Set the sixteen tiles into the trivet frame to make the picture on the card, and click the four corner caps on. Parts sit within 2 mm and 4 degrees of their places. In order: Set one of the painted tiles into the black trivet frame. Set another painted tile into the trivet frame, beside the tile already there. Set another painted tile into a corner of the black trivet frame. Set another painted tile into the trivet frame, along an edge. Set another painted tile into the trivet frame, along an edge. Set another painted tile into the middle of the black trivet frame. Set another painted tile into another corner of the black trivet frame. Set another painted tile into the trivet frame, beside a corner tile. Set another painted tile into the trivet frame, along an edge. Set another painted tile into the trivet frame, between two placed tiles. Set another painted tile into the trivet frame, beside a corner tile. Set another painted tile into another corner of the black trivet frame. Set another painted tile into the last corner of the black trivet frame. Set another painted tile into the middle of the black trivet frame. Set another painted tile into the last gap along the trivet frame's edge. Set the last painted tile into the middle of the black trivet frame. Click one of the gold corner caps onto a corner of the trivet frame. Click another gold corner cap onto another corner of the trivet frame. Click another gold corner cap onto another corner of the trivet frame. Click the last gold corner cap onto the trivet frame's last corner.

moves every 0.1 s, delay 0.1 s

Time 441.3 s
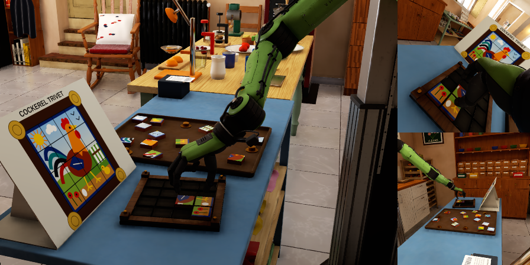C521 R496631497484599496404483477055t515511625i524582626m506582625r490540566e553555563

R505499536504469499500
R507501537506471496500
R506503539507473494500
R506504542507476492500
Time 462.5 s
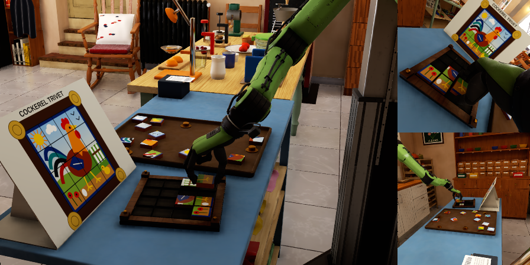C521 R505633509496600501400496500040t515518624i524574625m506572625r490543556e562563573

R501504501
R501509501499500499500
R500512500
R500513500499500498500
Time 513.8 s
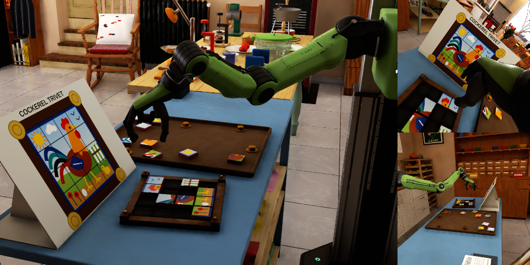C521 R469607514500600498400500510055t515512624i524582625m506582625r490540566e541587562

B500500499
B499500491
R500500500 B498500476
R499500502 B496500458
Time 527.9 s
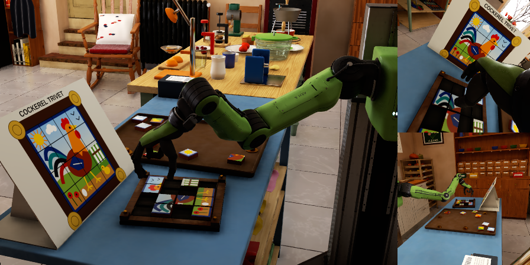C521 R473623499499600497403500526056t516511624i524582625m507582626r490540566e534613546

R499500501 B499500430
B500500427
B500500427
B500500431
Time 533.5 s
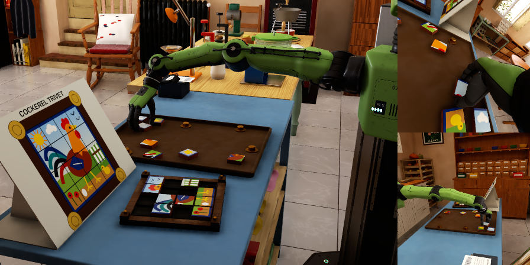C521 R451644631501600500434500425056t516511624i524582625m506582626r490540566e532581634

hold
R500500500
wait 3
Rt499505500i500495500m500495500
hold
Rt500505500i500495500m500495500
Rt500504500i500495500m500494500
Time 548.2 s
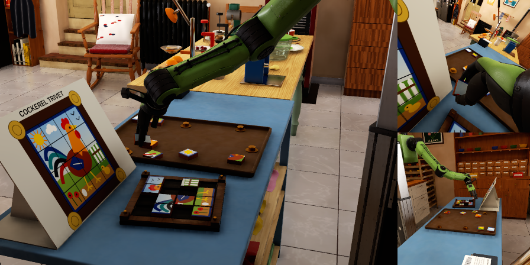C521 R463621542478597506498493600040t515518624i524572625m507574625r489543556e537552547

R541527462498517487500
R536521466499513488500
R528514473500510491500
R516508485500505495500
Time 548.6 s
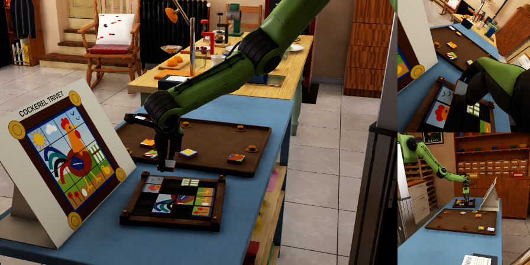C521 R478631528495600506518495598040t515518624i524572625m506574625r489543556e538557530

hold
R500500500500500499500
hold
R500500500
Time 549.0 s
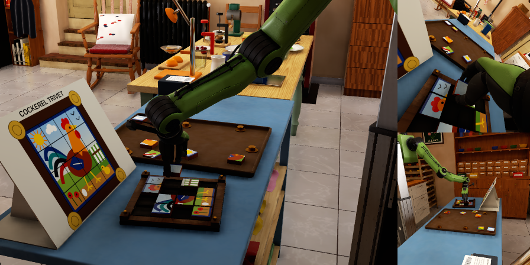C521 R482633524500600506522494597040t515518624i524572625m506574625r489543556e538557526

hold
R500504501499500500500
R500509502
R500512501498500500500
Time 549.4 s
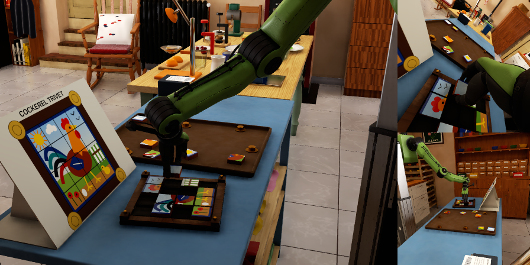C521 R482634525500600505522495597040t515518624i524572625m506574625r489543556e538557525

R499514500498499500500
R499513500497500500500
R500512501498500500500
R500509500498500500500
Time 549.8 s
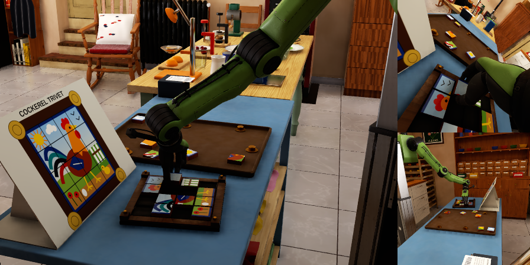C521 R482640525501600502522498597040t515518624i524572625m506574625r489543556e536556522

R500506500
hold
hold
R501501500t500509499i499497500m500495499
Rt500503500i500499500m500498500
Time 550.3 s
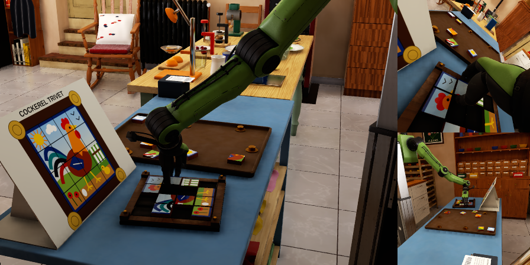C521 R482642525500600501522499598040t515518624i524572625m506573625r489543556e536556521

Rt500499500i500501500m500501500
Rt500498500i500502500m500502500
R500500500t500497500i500504500m500504500
R500496500t500496500i500505500m500505500
R499482499503499500500t500495500i500509500m500507500r500498504
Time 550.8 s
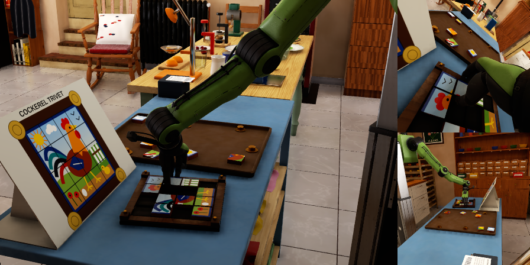C521 R482642525500600501522499598045t515515624i524573625m506575625r489543556e536556521

R500470499504499500500t500498500r501498506
R501477500i500504500r501497507
R501491500501500500500r500499506
Rr500500504
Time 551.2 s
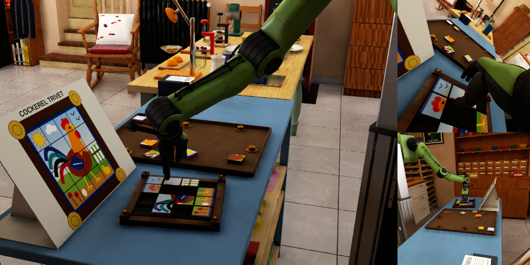C521 R482633525500600505521495598056t515511624i524582625m506582625r490540562e538557526

hold
hold
hold
B499500495
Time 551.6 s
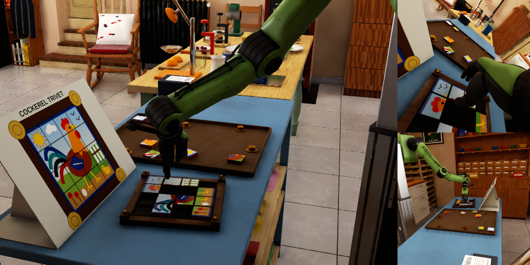C521 R482633525500600506521494598055t515512624i524582625m506582625r490540566e538557526

B497500481
R500500501 B494500463
Ri499500500 B492500448
R501500503 B491500443
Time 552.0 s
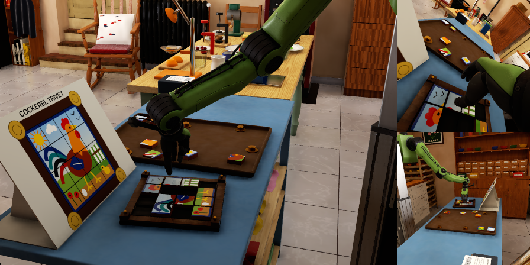C521 R484633533501600506526494596055t515512624i524582625m506582625r490540566e540557532

B492500448
B494500461
B497500480
R499499497
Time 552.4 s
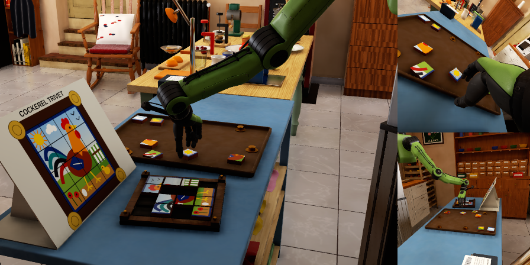C521 R491633558501600505540495591055t515512624i523582625m506582625r490540566e546557548

hold
hold
hold
hold
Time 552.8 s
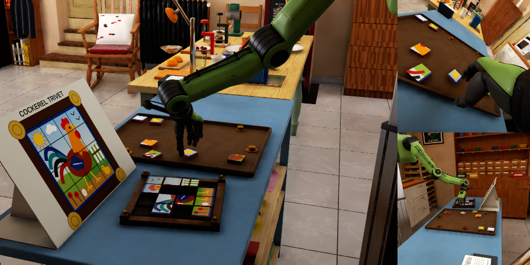C521 R492633559502600505541494591055t515512624i523582625m506582625r490540566e547557548

hold
hold
R492498503498493500500
R484496507496485500500
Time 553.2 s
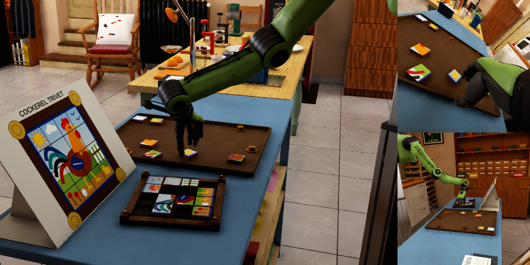C521 R492633559502600505541494591055t515512624i523582625m506582625r490540566e547557548

R478495511495478500500
R475496513495473500500
R475497512496470500500
R475498510497470500500
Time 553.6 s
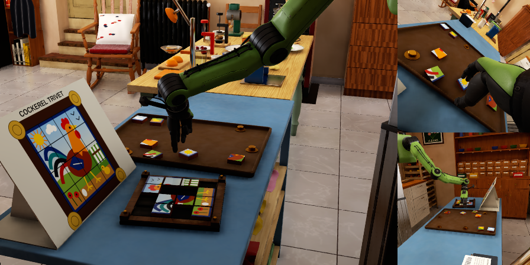C521 R485632562501600500518500598055t515512624i523582625m506582625r490540566e547556554

R478499510499470500500
R479500510500470501500
R481501509501470502500
R482502508502470502500
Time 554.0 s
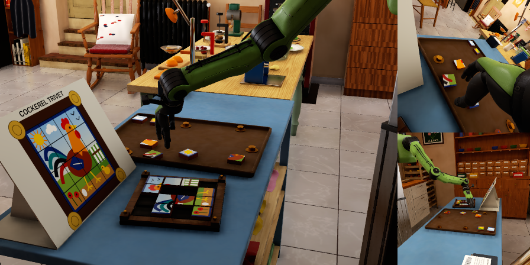C521 R474631567502600498468503595055t515512624i523582625m506582625r490540566e548555561

R485504507503471502500
R487505507503472503500
R491504505503476503500
R495503504503481502500
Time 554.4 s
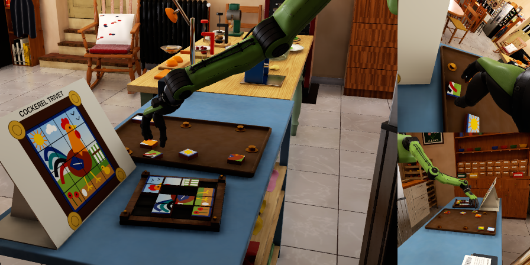C521 R466633571500600502431498573055t515512624i523582625m506582625r490540566e551554566

R497501502502489502500
hold
R500500500
R500500500500500500500
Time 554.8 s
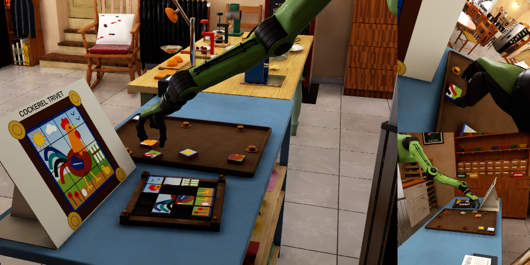C521 R465633572497600505419495559055t515512624i523582625m506582625r490540566e552554569

hold
R500501499
R500508499499501499500
R500516498498502498500
R500519499497501498500
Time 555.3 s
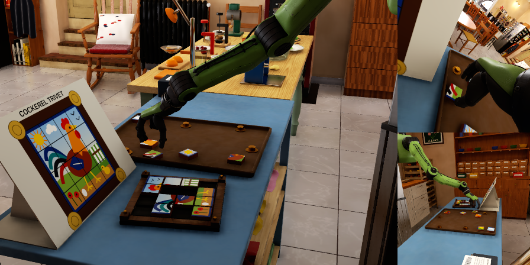C521 R465635572497600504419495559055t515512624i523582625m506582625r490540566e552554567

R499519499497499499500
R500515500498498499500
R500510500
R501505500
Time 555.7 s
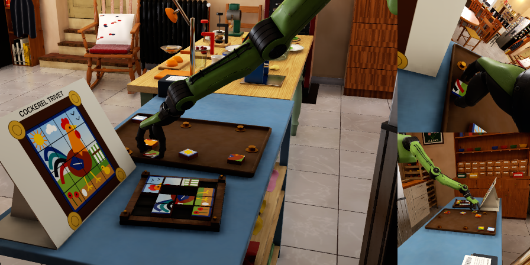C521 R465643571500600501419499559055t515512624i523582625m506582625r490540566e547554560

hold
hold
hold
R500500501
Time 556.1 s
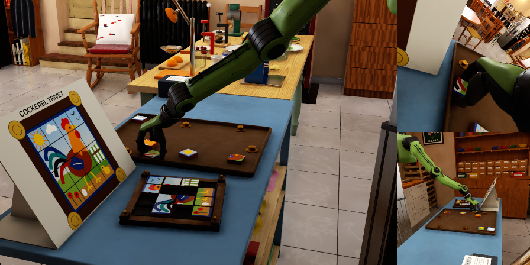C521 R465644571500600500419500558055t515512624i523582625m506582625r490540566e547554559

Rt500504500i500496500m500496500
Rt500505500i500495500m500495500
Rt500505500
Rt500504500i500495500m500495500
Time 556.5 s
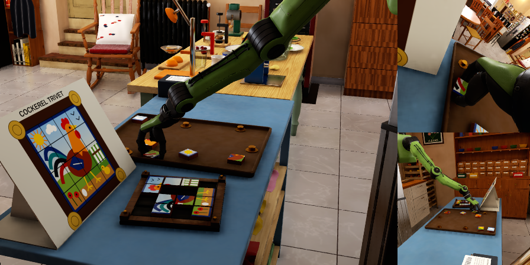C521 R465644571500600500419500558048t515515625i523578625m506578625r490540566e546554559

Rt500504500i500496500m500495500
Rt500504500i500496500m500495500
Rt500499500i500496500m500499500
Rt500504499i500499500
Rt501509499i500498500m500497499r500500498
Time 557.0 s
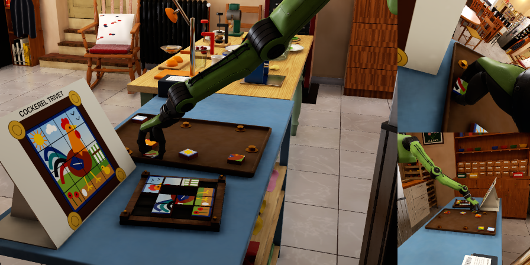C521 R465644571500600500419500558042t515517625i523574625m506574625r490540566e546554559

Rt501513498i500497500m500495499r500500497
Ri500496499
Rt501512498i500493499m500493498r500500497
Rr500500497
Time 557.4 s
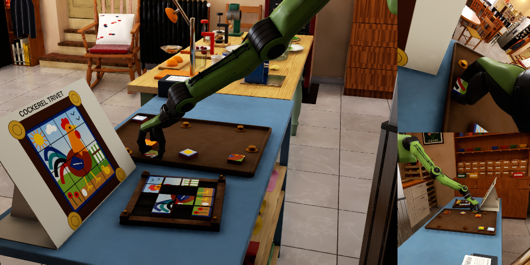C521 R465644571500600500419500558040t515519624i524574625m506574625r490540563e546554559

Ri499493499
R500497500r500501497
R500484499502500501500
R500470499504501502500
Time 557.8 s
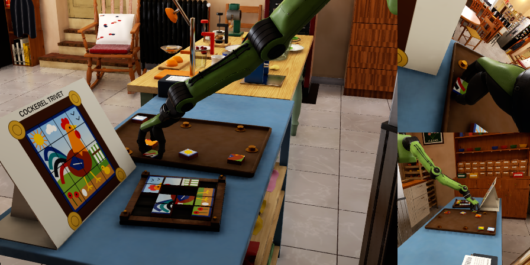C521 R465643571500600501419499559040t515519624i524574625m507574625r490541559e547554559

R502468498503504502500r500501498
R504479495500510501500
R507492491497518499500
R510496487495525498500r500501498
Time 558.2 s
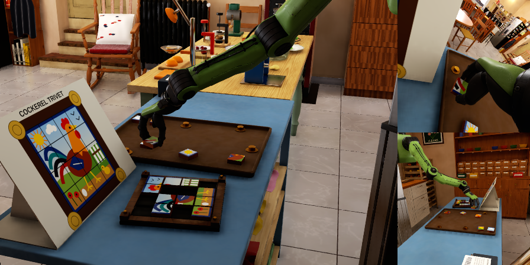C521 R466632570498600503425496566040t515519624i524574625m507574625r490542557e552554568

R513496485495530497500
R517496484496531497500
R521497484497532497500
R523498483498532498500
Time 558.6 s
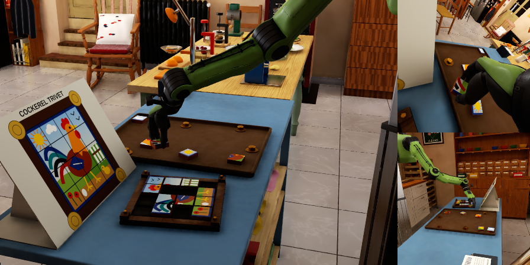C521 R472631564501600496460504592040t515519624i524574625m507574625r490543555e550555562

R524499481499532499500
R525501480500531499500
R527501479502531499500
R529503478504532499500
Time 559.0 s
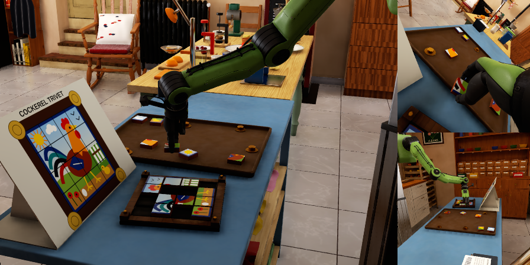C521 R482631556500600495506505600040t515519624i523574625m507574625r490543555e549557554

R529504479505530499500
R525504481505524500500
R519503486504516500500
R511502493502508499500
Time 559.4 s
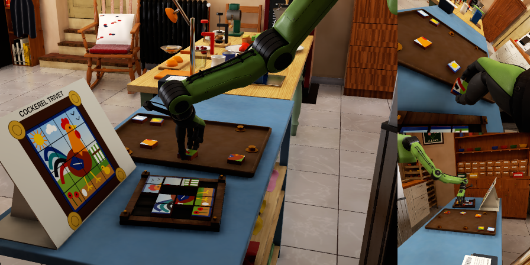C521 R493632547499600502544498590040t515519624i523574625m507574625r490543555e548559545

hold
hold
hold
hold
hold
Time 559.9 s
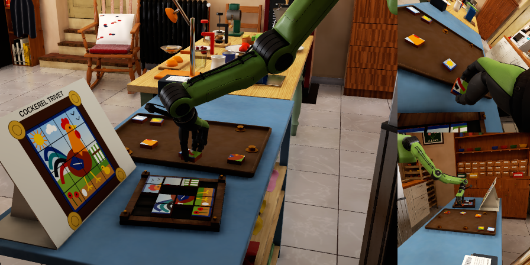C521 R495633546501600503548497588040t515519624i524574625m507574625r490543555e548559543

B500500507
B501500521
B503500538
B504500553
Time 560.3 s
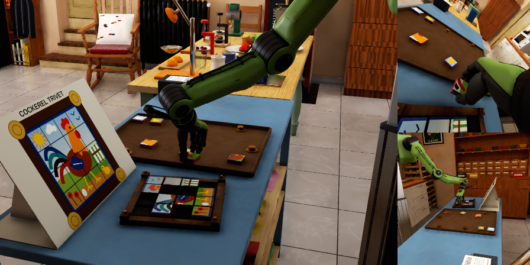C521 R494633543500600503545497589040t515519624i524574625m507574625r490543555e547559541

R500499497 B505500563
R500499498 B505500569
B505500570
B504500566
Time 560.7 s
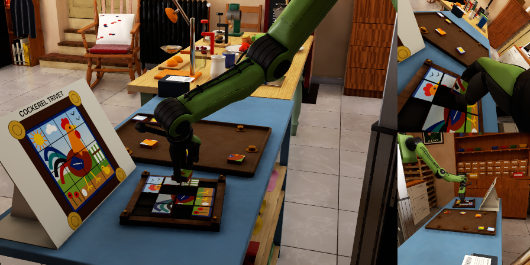C521 R489633512500600503527497596040t515519624i524574625m507574625r490543555e542559524

B504500557
B503500544
B502500528
R500500501
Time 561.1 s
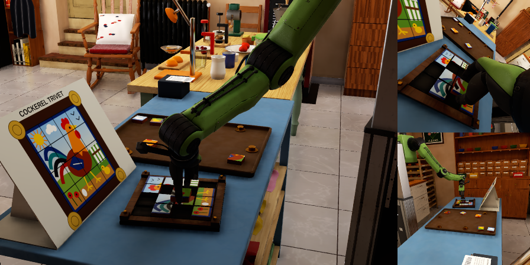C521 R490633489499600503512497599040t515519624i523574625m507574625r490543555e541559507

R500500502
hold
hold
R500500499
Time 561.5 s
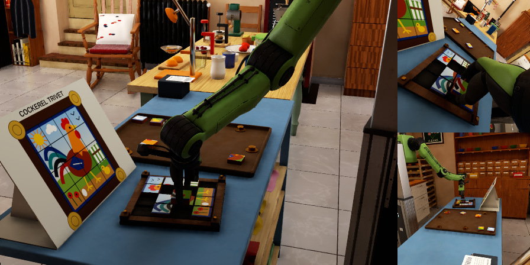C521 R490633488499600503511497599040t515519624i523574625m507574625r490543555e541559505

hold
hold
hold
R501503499
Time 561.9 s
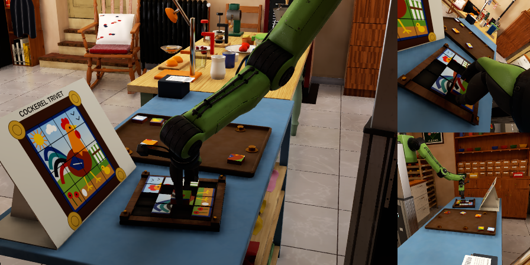C521 R490633488499600503511497599040t515519624i523574625m507574625r490543555e541559505

R502507498499500500500
R502509498498500500500
R501510498
R500510499
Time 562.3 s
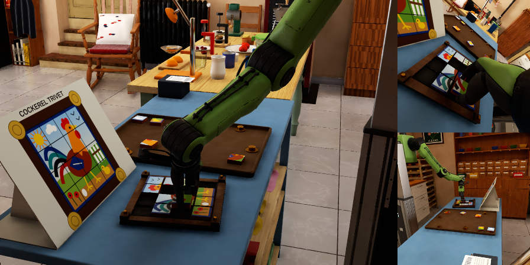C521 R491636487499600502511499599040t515519624i523574625m507574625r490543555e541559504

R500509500499500500500
R500507500499500500500
R500505500
hold
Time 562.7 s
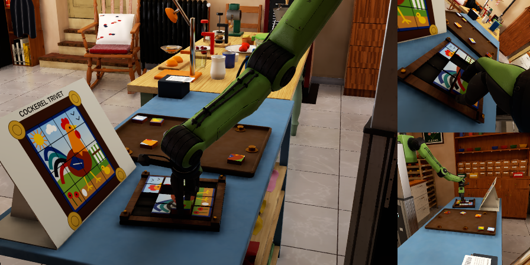C521 R491639487500600500511500599040t515519624i523574625m507574625r490543555e541559502

hold
R500501500t500509498i500495499m500496499
Rt500503500i500498500m500498500
Rt500499500i500501500m500501500
Rt500498500i500503500m500502500
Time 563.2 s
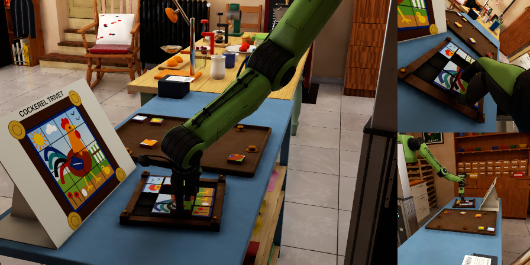C521 R491640487499600500511500599040t515518624i524573625m507574625r490543555e541559502

R500500500t500498500i500504500m500504500
R500496499t500497500i500505500m500505500
R500485499502500500500t500495500i500507500m500507500r500498505
R499475502503499501500t500496500i500505500m500504500r500497506
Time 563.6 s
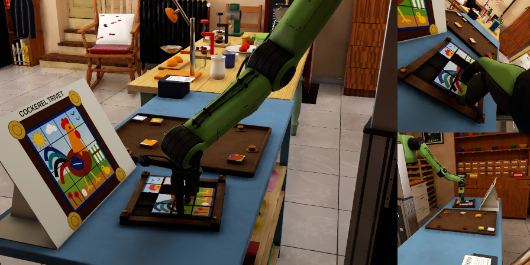C521 R491639487499600500511500599047t515516624i524577625m507577625r490543555e541559502

R496481516502495504500r500497507
R491492532502492506500r500499506
R490498549502487507500
R490497560503482508500r500501503
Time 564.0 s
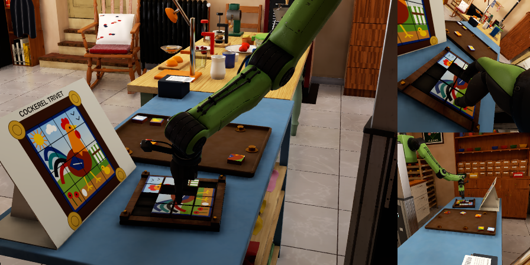C521 R489632491496600503506497600055t515512624i524582625m507581625r490540562e542561513

R496497565505478507500
R500497566505477506500r500500501
R503499566506476504500
R504500565506476502500
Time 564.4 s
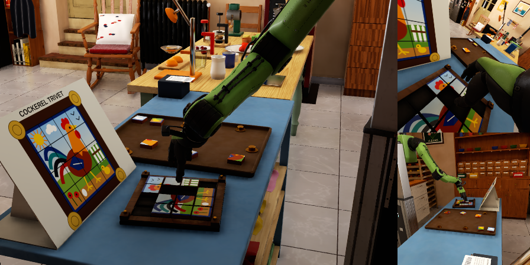C521 R486631520483598506476490596055t515511624i524582625m507581625r490541566e547558543

R503501565505476500500
R503502565504476497500
R505504564503477495500
R507505561501479493500
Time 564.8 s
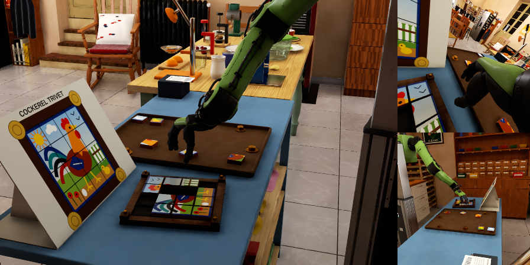C521 R487631548480598506443483581055t515511624i524582625m507581625r490540566e548542568

R510505557500482491500
R513504553499484490500
R514502544498488491500
R513501534497492492500
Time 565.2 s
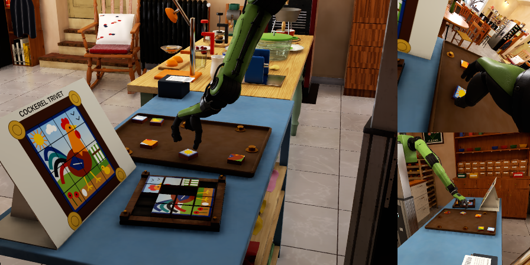C521 R492633572491600503422492561055t515511624i524582625m507581625r490540566e547526580

R508500519498496495500
hold
hold
hold
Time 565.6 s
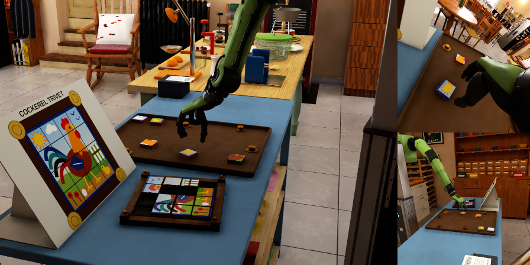C521 R495634581499600499417500555055t515511624i524582625m507581625r490540566e546520583

hold
hold
B506500504
B513500509
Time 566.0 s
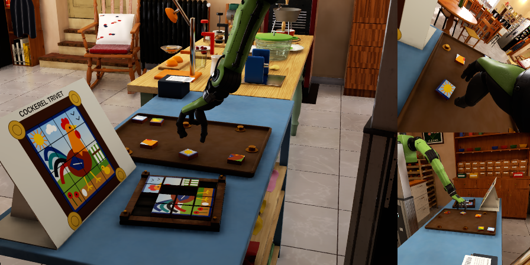C521 R495634581499600499417499555055t515511624i524582625m507581625r490540566e546520583

B515500511
hold
hold
hold
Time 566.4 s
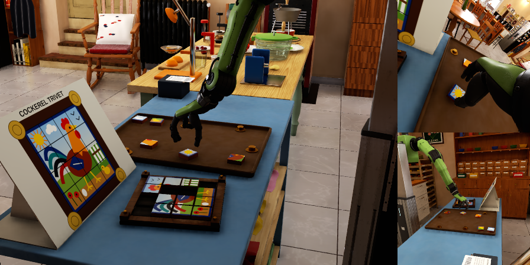C521 R491634573499600500416499554055t515511624i524582625m507581625r490540566e542520577

hold
hold
hold
R499500498
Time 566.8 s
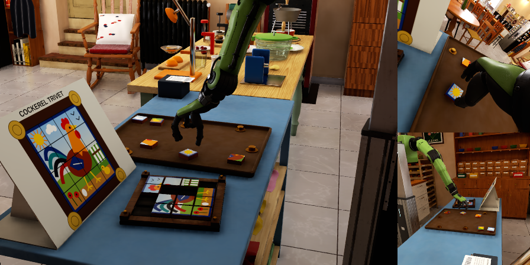C521 R492634575499600499416499554055t515511624i524582625m507581625r490540566e543520577

hold
R501500502500500500500
hold
hold
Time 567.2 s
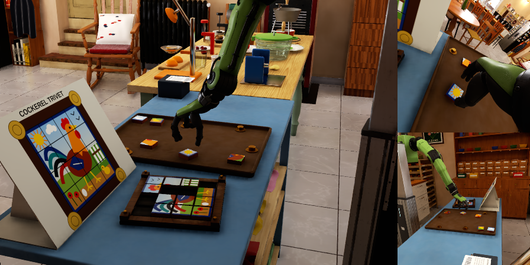C521 R492634575499600500416499554055t515511624i524582625m507581625r490540566e543520577

R500505499
R500513499
R501519500500500499500
R501520500
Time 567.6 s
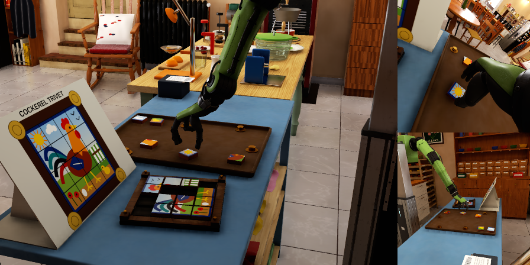C521 R492637574499600500416499554055t515511624i524582625m507581625r490540566e545524577

R500516500
R499512499
R499507499
hold
